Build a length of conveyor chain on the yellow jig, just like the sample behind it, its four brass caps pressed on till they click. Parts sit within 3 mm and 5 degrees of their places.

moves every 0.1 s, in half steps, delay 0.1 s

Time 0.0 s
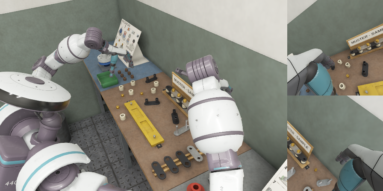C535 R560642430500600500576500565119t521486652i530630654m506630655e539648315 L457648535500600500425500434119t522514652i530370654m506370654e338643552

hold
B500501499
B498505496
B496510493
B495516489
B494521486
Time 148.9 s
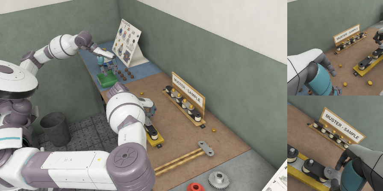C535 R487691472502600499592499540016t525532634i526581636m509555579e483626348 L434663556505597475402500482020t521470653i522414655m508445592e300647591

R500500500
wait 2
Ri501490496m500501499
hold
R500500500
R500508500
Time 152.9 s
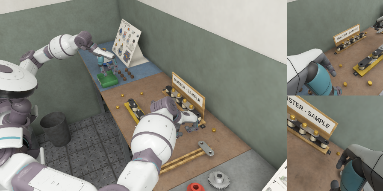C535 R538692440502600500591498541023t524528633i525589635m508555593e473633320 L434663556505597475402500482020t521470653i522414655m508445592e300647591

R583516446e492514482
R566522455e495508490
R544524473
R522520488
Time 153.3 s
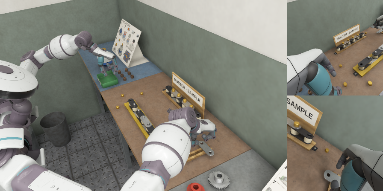C535 R553695430503600501591497541023t524528633i525589635m508555593e472636317 L434663556505597475402500482020t521470653i522414655m508445592e300647591

R507512495
hold
hold
hold
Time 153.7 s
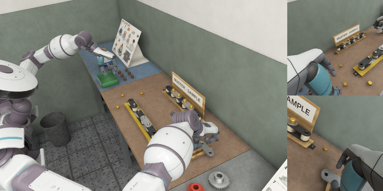C535 R555698429503600501591496541023t524528633i525589635m508555593e472637317 L434663556505597475402500482020t521470653i522414655m508445592e300647591

hold
R500514500
R500526500501498499500
R500530500
R500524500
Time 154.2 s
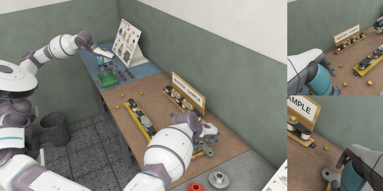C535 R555700429504600502591496542023t524528633i525589635m508555593e472638317 L434663556505597475402500482020t521470653i522414655m508445592e300647591

hold
R499504501
hold
hold
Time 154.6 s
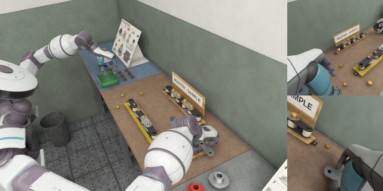C535 R555703429504600502591495542023t524528633i525589635m508555593e472639316 L434663556505597475402500482020t521470653i522414655m508445592e300647591

Rt500501500i500498500
Rt500505500i500495500
hold
Ri500495500
Ri500495500
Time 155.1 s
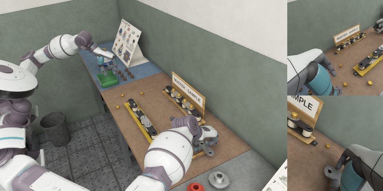C535 R555703429504600502591495542017t524532633i525584635m508555593e472639316 L434663556505597475402500482020t521470653i522414655m508445592e300647591

Rt500496500i500495500
Rt501500499i501497499
Rt501505498i501496497m500500496
Rt501509497i501494496
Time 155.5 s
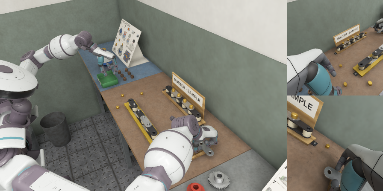C535 R555703429504600502591495542017t524530633i526580636m509555593e472639316 L434663556505597475402500482020t521470653i522414655m508445592e300647591

Rm500500496
Rt500509497i501490496m500500496
Rm500500496
Rm500500496
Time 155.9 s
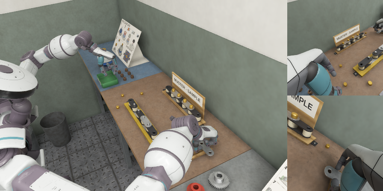C535 R555703429504600502591496542015t524533633i526582635m509555587e472639316 L434663556505597475402500482020t521470653i522414655m508445592e300647591

R500498500
R495484506m500500496
R484468515
R459458536m500500496
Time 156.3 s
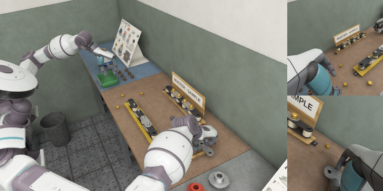C535 R555702429504600502591496542015t524533634i526582635m509555583e472639316 L434663556505597475402500482020t521470653i522414655m508445592e300647591

R439458555e508476518
R425466567e512476528
R420476573e516476533
R417484573
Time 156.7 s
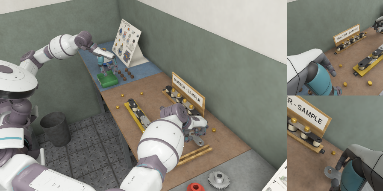C535 R543694440504600502591495542015t524533634i526582635m509555579e473635320 L434663556505597475402500482020t521470653i522414655m508445592e300647591

R417484573
R417486573
R418486574
R417488573499500501500e521478563
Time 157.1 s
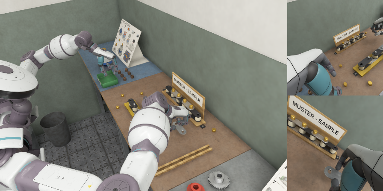C535 R528691453504600502591495542015t524533634i526582635m509555579e477632328 L434663556505597475402500482020t521470653i522414655m508445592e300647591

R417488573e520472564
R417486573
R418488571
R418490571
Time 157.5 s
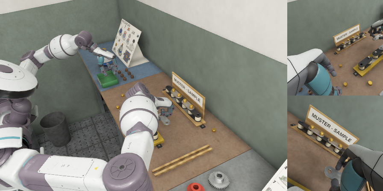C535 R510689469504600502591495542015t524533634i526582635m509555579e481627342 L434663556505597475402500482020t521470653i522414655m508445592e300647591

R417488573e515480581
R417490573e511476589
R418488574e508478592
R422494570e504482593
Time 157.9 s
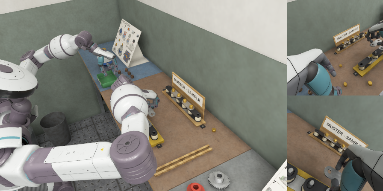C535 R490686486504600502591496542015t524533634i526582635m509555579e484623360 L434663556505597475402500482020t521470653i522414655m508445592e300647591

R429496562e501484585
R448504545e500492562
R467508527
R486506512500500503500
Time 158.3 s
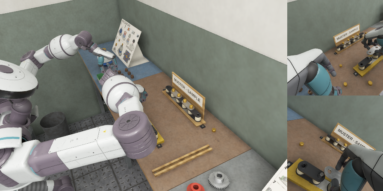C535 R476686498504600501591496542015t524533634i526582635m509555579e485620377 L434663556505597475402500482020t521470653i522414655m508445592e300647591

hold
hold
hold
hold
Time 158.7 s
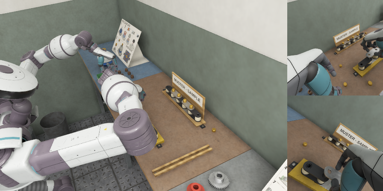C535 R474687501503600501591497542015t524533634i526582635m509555579e485620379 L434663556505597475402500482020t521470653i522414655m508445592e300647591

R500502500500500503500
R500504500500500506500
R500512500
R500518500
R497520500
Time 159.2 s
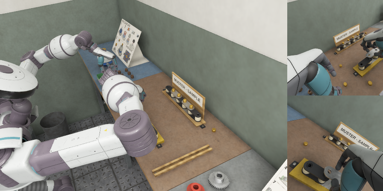C535 R474688501500600501591499542015t524533634i526582635m509555579e485622379 L434663556505597475402500482020t521470653i522414655m508445592e300647591

R497516500
R500508500
hold
hold
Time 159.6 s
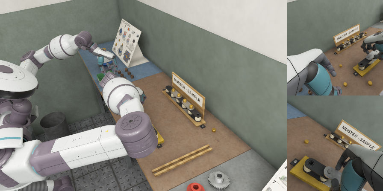C535 R473691501500600501591499542015t524533634i526582635m509555579e486623379 L434663556505597475402500482020t521470653i522414655m508445592e300647591

hold
hold
R500502500504500501500
R500506500507498504500
R501510499
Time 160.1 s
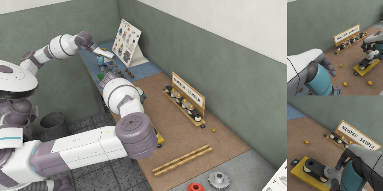C535 R473692501500600503591499542015t524533634i526582635m509555579e486624378 L434663556505597475402500482020t521470653i522414655m508445592e300647591

R501512499503500500500
R500510500
hold
hold
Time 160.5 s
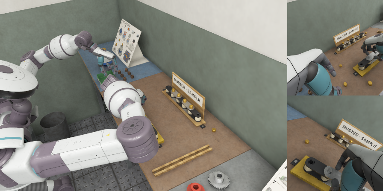C535 R474694501499600505591498542015t524533634i526582635m509555579e486626377 L434663556505597475402500482020t521470653i522414655m508445592e300647591

Ri502491497m500501500
hold
hold
Lt500501500i500498500
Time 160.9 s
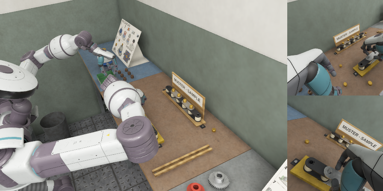C535 R474694501499600505591498542016t524533634i526582635m509556579e486626377 L434663556505597475402500482020t521470653i522414655m508445592e300647591

Lt500510502i499488502
Lt500526502i499475501
Lt500537499i499465498
Lt501530498i500474497
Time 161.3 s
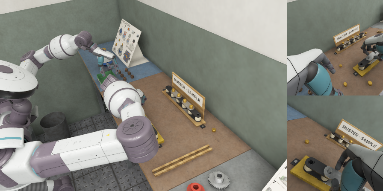C535 R474694501499600505591498542016t524533634i526582636m509556579e486626377 L434663556505597475402500482047t521487655i521395657m508445593e300647591

Lt500520497i500482497
hold
hold
hold
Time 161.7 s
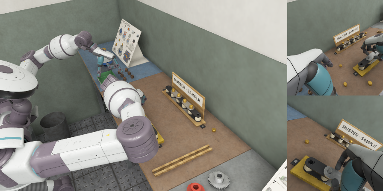C535 R474694501499600505591498542016t524533634i526582636m509556579e486626377 L434663556505597475402500482085t521513652i521371653m508445593e300647591

Rt500505498i500495499 L511516497504496501500t500496501i500503501
Rt501500500i500499500 L522534493509492502500t500492501i500507501
Rt500499500i500501500 L535558489513488504500t500490501i500509501
R501500499 L542576487517482505500t500490500i500509500e547510508
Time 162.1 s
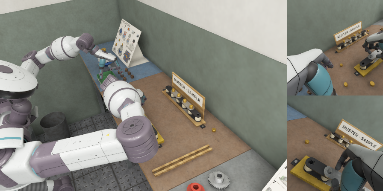C535 R473694501499600505591498542016t524533634i526582636m509556579e486626377 L437668556505598479402500478075t522507653i521379655m508445593e302648591

R504488487t500498500i500502500 L542592484521478506500t500490500i500506499e558512507
R510476468501498501500t500496500i500504500m500499505 L538596486521478506500t500490500i500504498
R519466438503494503500t500498500i499504500m500498509 L528596485521480506500t500489500i500505499
R526464415504494504500m500498509 L519590488520482505500t500490498i500507500
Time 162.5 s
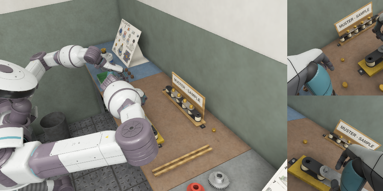C535 R475690497499600506590498543020t524529634i526585636m509555582e486625373 L446687553502600493407499464058t522495653i521388655m508445593e314651593

R531464401506494505500i499501499m500500507e480498368 L511572491t501490491i500509495
R533466397506492505500m500501505e472504362 L504550498t502489484i501510490
R531468395504492504500e463506363 L500524500t502491483i502510485
R533472397504492504500m500500502e456514367 L499510501t501493489i503509486e500500500
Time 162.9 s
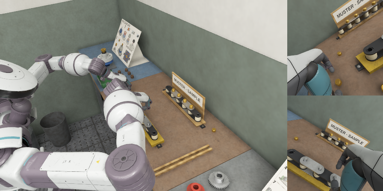C535 R481684478496599509588499547021t524529634i525587635m509554591e482625346 L448700552500600500409500458038t523481644i522400650m508445593e320656593

R534472395504492504500m500500501e449518369 Lt500493495i502509491
R534472395506492505500m500500501e443520376 Li502509496
R531474395506492505500e437524385 Lt500494500i501508499
R534472395504492504500e433524392 Lt500494500
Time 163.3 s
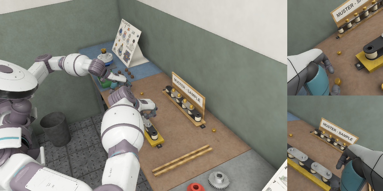C535 R488677454492599514585499553021t524529634i525587635m509554593e471629318 L447701553501600500409501458022t524472633i525414635m508445593e320655593

R535472397503492506500e432524402 Lt501498499i501506498m500500499
R535470397504492504500e428520410 Lt500503500i500501500m500500501
R533472397504492504500 Lt500501500m500500501
R533470397504494504500 Lt500498500i500501500m500501500
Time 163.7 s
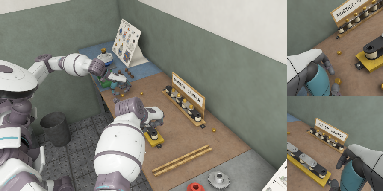C535 R495671431489598517581499558021t524529634i525587635m509554593e457634297 L447701553501600500409501458017t524470633i526419635m508445593e319656593

R533474397503494506500 Lt501491497i501508497m500500496
R533474402504492504500 Lt500498500i500499500m500500499
R528478420504494504500 Lm500500501
R519484441503496503500 Li499495502
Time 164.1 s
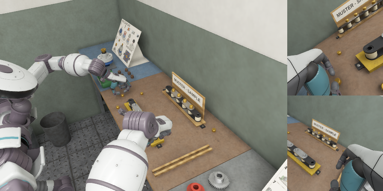C535 R502665410485597520578499562021t524529634i525587635m509554593e442639283 L447701553501600500409501458011t525465632i526421634m508446591e319655593

R510492468 L500500500
hold
hold
hold
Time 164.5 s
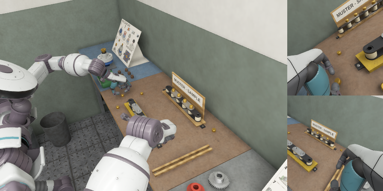C535 R503663404484597520577499563021t524529634i525587635m509554593e438641279 L447701553500600500409501458014t524466633i526418635m508446593e320655593

L500512500501498501500
L500522500
L500526500
L500522500
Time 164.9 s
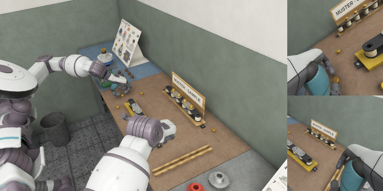C535 R503663404484597520577500563021t524529634i525587635m509554593e438641279 L447704553500600501410500457014t524466633i526418635m508446593e320656593

L500514500501500499500
hold
hold
Lt500498500i500502500
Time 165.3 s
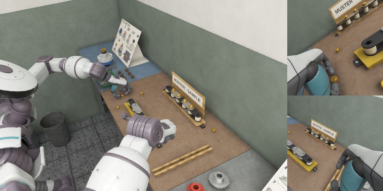C535 R503663404484597520577500563021t524529634i525587635m509554593e438641279 L448706553500600501410501457014t524466633i526418635m508446593e320657593

Lt500495500i501505500
hold
Li501505500
Li500505500
Lt500499500i500505500
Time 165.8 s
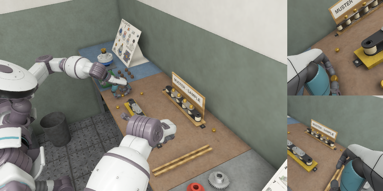C535 R503663404484597520577500563021t524529634i525587635m509554593e438641279 L447707553500600501410501457007t524462633i527423635m508446593e320657593

Lt500502499i500501499
Lt500499498i500502498m500500498
Lt501496498i501503498m500501496
hold
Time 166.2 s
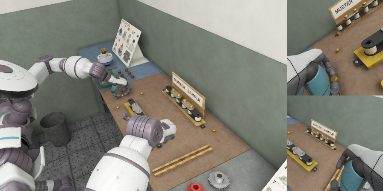C535 R503663404484597520577500563021t524529634i525587635m509554593e438641279 L447707553500600501410501457007t524463633i527425635m508446592e320657593

L500496500t501495499i501505499m500500496
L501482499t500495499m500500496
L503464494m500500496
L510444480t500494498i500505498m500500496
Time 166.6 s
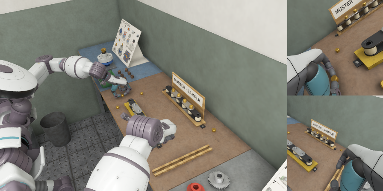C535 R503663404484597520577500563021t524529634i525587635m509554593e438641279 L448705553500600501410501457005t524462633i527426635m508446587e320657593

L521432462i501506498m500500496
L533442438m500500496e572488501
L542462419e592492498
L546476412m500499498e607498490
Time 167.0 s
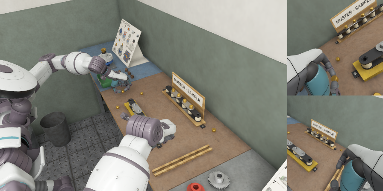C535 R503663404484597520577500563021t524529634i525587635m509554593e438641279 L452693545501600501410501457005t524461633i527426635m509446581e329655593

L547480410499500501500e608500486
L547482410t501494498m500498499e608498480
L547484410e608496474
L545488416e599496472
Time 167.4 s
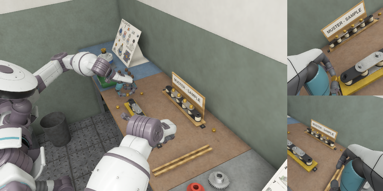C535 R504663404484597520577500563021t524529634i525587635m509554593e438641279 L462688526500600501410500457005t524461633i527426636m508445579e352654590

L539492425e585498472
L528502446
L516510468
L505510488
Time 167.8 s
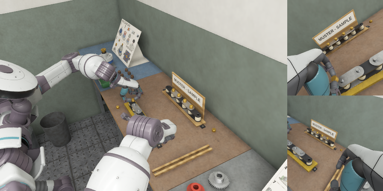C535 R504663404484597520577500563021t524529634i525587635m509554593e438641279 L470687510500600501410500457006t524461633i527426636m508444579e371654584

L501504499499502499500
hold
hold
hold
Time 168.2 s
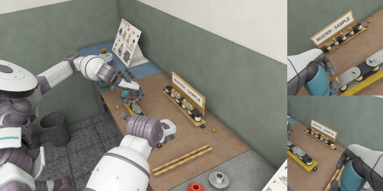C535 R503663404484597520577500563021t524529634i525587635m509554593e438641279 L471688509500600500409500458006t524461633i527426636m508444579e372655583

L500502500501498501500
L500506500
L500510500
L500512500
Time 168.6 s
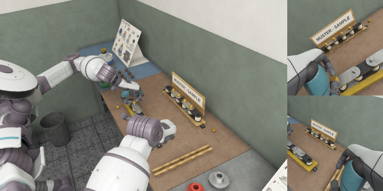C535 R504663404484597520577500563021t524529634i525587635m509554593e438641279 L471689509500600501410500457006t524461633i527426636m508444579e372655583

L500514500
L500514500
hold
hold
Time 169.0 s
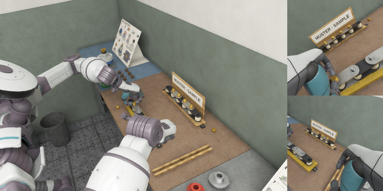C535 R503663404484597520577500563021t524529634i525587635m509554593e438641279 L471692509500600501410500457006t524461633i527426636m508444579e372656583

L500500500
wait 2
Lt501497499i500503499
Lt500499500i500501500
Lt500501500i500499500
hold
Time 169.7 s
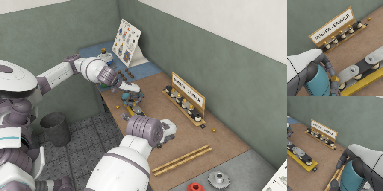C535 R503663404484597520577500563021t524529634i525587635m509554593e438641279 L471692509500600501410500457007t524462633i527426636m508444579e372657583

Lt500501499i500499499
Lt500501499i500499499
Lt500506501i499495500m500500501
Lt500506501i499492500m500501506
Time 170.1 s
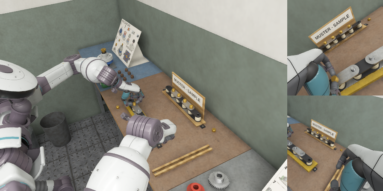C535 R503663404484597520577500563021t524529634i525587635m509554593e438641279 L471692509500600501410500457009t524463633i527424635m508444579e372657583

Lt500503500i499494500m500502509
Lt500499500m500501509
L502492504m500500507
L502478513
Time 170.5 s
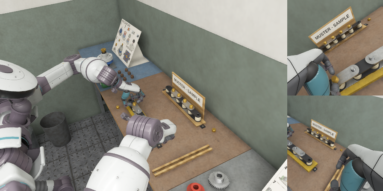C535 R503663404484597520577500563021t524529634i525587635m509554593e438641279 L471692509500600501410500457016t524468633i526417635m508446588e372657583

L506474535m500500503
L511482565e460486517
L516500588e450494519
L520514600e444504519
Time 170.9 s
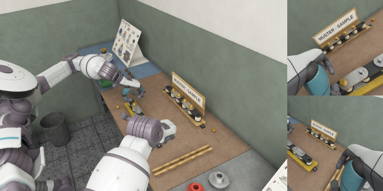C535 R504663404484597520577500563021t524529634i525587635m509554593e438641279 L472688516500600501410500457015t524467634i526417635m508446593e368655585

L520526600e446512518
L520530600e448512515
L518536595500500497500e454516512
L516536588e459514509
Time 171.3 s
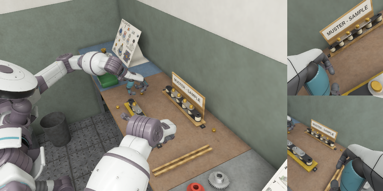C535 R503663404484597520577500563021t524529634i525587635m509554593e438641279 L476692537499600501410500457015t524467634i526417635m508446593e357656589

L513536572e469512507
L510532548
L505526524
hold
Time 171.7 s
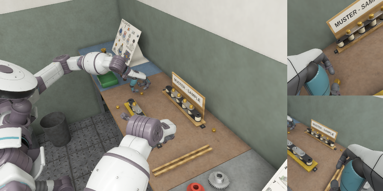C535 R503663405484597520577500563021t524529634i525587635m509554593e438641279 L479699552500600500410500457015t524467634i526417635m508446593e351659590

hold
hold
L500500500
hold
